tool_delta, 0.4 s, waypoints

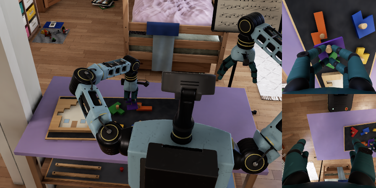R 384 686 950, 0 100 0, -99 0 15, 112, tips 19 -66 131, 19 66 131, -19 66 131, -19 -66 131. L -36 1009 1179, 1 100 0, -19 0 -98, 9, tips 19 12 130, 19 -13 130, -19 -6 128, -19 6 127. Base. Camera 1860, 1 64 77, 100 -1 0

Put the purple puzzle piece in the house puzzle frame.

R500500500i500500500m500500500r500500500 L371510500499500601491t500488495i500519491m500510495r500489494 B500500500
